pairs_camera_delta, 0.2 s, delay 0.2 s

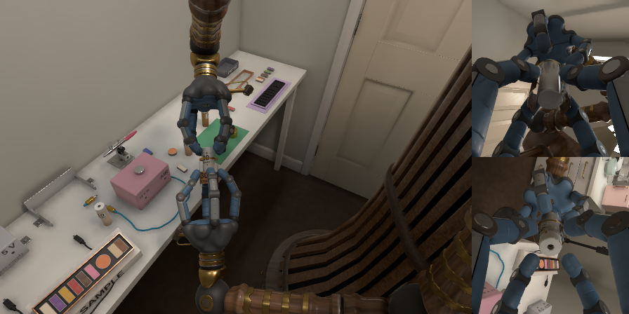R -69 -25 714, 5 99 -15, -73 -7 -68, 50, tips 0 -35 179, 35 0 178, 0 35 178, -34 1 178. L -67 46 703, -5 -99 15, -97 1 -24, 38, tips 0 28 178, 29 0 178, 0 -29 178, -28 0 178. Base. Camera 1548, 3 -69 -72

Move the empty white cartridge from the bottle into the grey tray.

R: position x=+0 y=+0 z=+0 rotation rx=+0.1 ry=+0.0 rz=+0.0 grip=-10 thumb thumb_x=+0 thumb_y=+6 thumb_z=+0 index index_x=-4 index_y=+0 index_z=+0 middle middle_x=+0 middle_y=-4 middle_z=+0 ring ring_x=+4 ring_y=-1 ring_z=+0 | L: position x=+0 y=+0 z=+0 rotation rx=+0.1 ry=+0.0 rz=+0.0 grip=-15 thumb thumb_x=-4 thumb_y=-26 thumb_z=-15 index index_x=-39 index_y=+0 index_z=-25 middle middle_x=+1 middle_y=+41 middle_z=-28 ring ring_x=+38 ring_y=-2 ring_z=-25 | base forward=+0 left=+0 turn_left=+0.0
